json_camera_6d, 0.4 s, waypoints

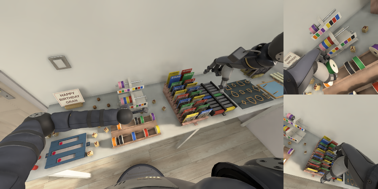R 299 -59 438, 0 64 77, -13 -76 64, 72, tips 15 -12 123, 16 105 124, 6 43 74, -10 40 67, -21 39 59. L -89 141 679, 0 64 77, 28 73 -62, 30, tips 15 -15 124, 16 -77 125, 6 -44 67, -9 -40 60, -21 -39 54. Base. Camera 1506, 0 -64 -77
{"right": {"position": [0.299, -0.059, 0.438], "rotation": [-0.992, 0.099, -0.083, -0.130, -0.761, 0.635], "gripper": 0.072, "thumb": [0.015, -0.012, 0.123], "index": [0.016, 0.105, 0.124], "middle": [0.006, 0.043, 0.074], "ring": [-0.010, 0.040, 0.067], "little": [-0.021, 0.039, 0.059]}, "left": {"position": [-0.089, 0.141, 0.679], "rotation": [0.961, -0.214, 0.175, 0.277, 0.735, -0.620], "gripper": 0.030, "thumb": [0.015, -0.015, 0.124], "index": [0.016, -0.077, 0.125], "middle": [0.006, -0.044, 0.067], "ring": [-0.009, -0.040, 0.060], "little": [-0.021, -0.039, 0.054]}, "base": [0.000, 0.000, 0.000]}

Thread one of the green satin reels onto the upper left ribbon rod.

{"right": {"position": [0.298, -0.059, 0.438], "rotation": [-0.992, 0.100, -0.083, -0.129, -0.761, 0.636], "gripper": 0.072, "thumb": [0.015, -0.012, 0.123], "index": [0.016, 0.106, 0.124], "middle": [0.006, 0.043, 0.074], "ring": [-0.010, 0.040, 0.066], "little": [-0.021, 0.039, 0.059]}, "left": {"position": [-0.149, 0.076, 0.694], "rotation": [0.959, -0.219, 0.178, 0.282, 0.735, -0.616], "gripper": 0.015, "thumb": [0.016, -0.034, 0.121], "index": [0.017, -0.059, 0.122], "middle": [0.006, -0.044, 0.064], "ring": [-0.009, -0.041, 0.057], "little": [-0.021, -0.040, 0.052]}, "base": [0.000, 0.000, 0.001]}
